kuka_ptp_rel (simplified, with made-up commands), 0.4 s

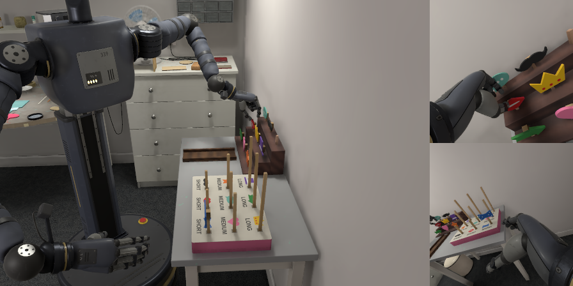R joints 42 45 -55 59 141 -65 -33, 545 -212 126, -39 80 -46, 88 47 8, 96, tips 15 -12 123, 21 106 124, 4 106 125, -13 107 122, -28 104 102. L joints 78 115 -127 123 -13 -51 119, 288 596 130, 23 25 -94, -63 -70 -34, 11, tips 15 -28 124, 15 -65 125, 6 -43 74, -10 -41 66, -22 -40 59. Torso joints 675. Base. Camera 1164 -497 719, -64 62 -46, 70 71 -1

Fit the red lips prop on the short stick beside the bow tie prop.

R: PTP_REL {A1 -0.04, A2 -0.19, A3 0.00, A4 -0.34, A5 -0.01, A6 -0.10, A7 -0.22}
L: PTP_REL {A1 -1.53, A2 -5.05, A3 -3.91, A4 -3.36, A5 -4.49, A6 -1.94, A7 7.82}
L: GRIP(10.9)
SET_torso({t1 1.5})
